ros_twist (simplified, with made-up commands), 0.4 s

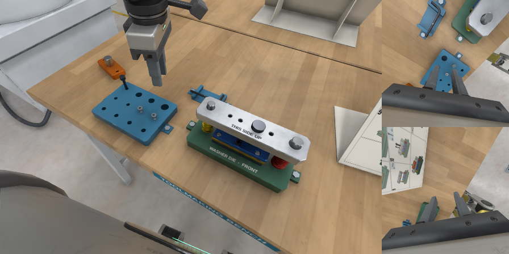R 280 -300 217, 1 0 -100, -91 -42 -1, 41. L 400 207 135, 0 -1 -100, -98 -20 0, 30. Base. Head 20 54. Camera 108 25 404, 55 20 -81, 34 -94 0

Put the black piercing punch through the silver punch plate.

right_twist: {linear: {x: 0.000, y: 0.000, z: 0.000}, angular: {x: 0.00, y: 0.00, z: 0.00}}
right_gripper: {position: 0.041}
left_twist: {linear: {x: 0.050, y: 0.250, z: -0.037}, angular: {x: 0.00, y: 0.01, z: 0.00}}
left_gripper: {position: 0.030}
cmd_vel: {linear: {x: 0.000, y: 0.000}, angular: {z: 0.000}}
head: {pan: 0.00, tilt: 0.00}
